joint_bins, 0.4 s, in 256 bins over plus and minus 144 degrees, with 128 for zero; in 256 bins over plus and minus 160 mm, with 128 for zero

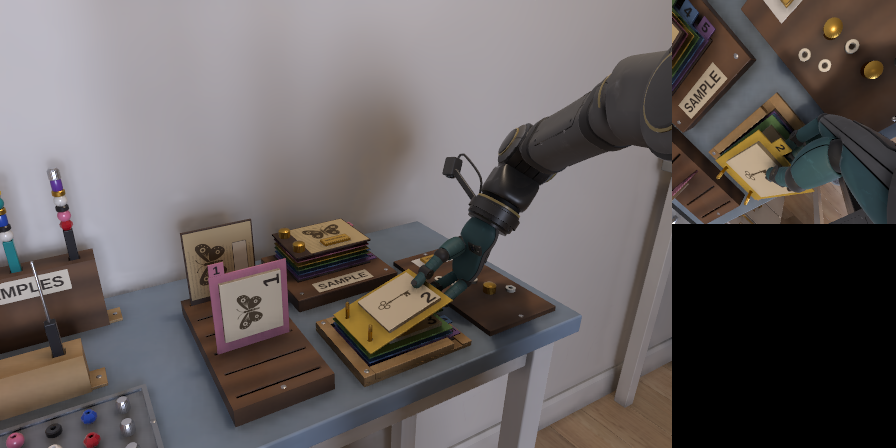R joints 50 38 19 83 21 80 53, 462 -127 62, 6 96 -27, 0 -27 -96, 5, tips 13 30 105, 17 48 106, 3 48 105. Torso joints 425. Base. Camera 48 268 399, 77 -50 -40, -55 -84 -2

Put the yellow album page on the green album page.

128 128 128 128 128 128 128 40 128 126 128 128 131 128 128 131 128 128 128 128 128
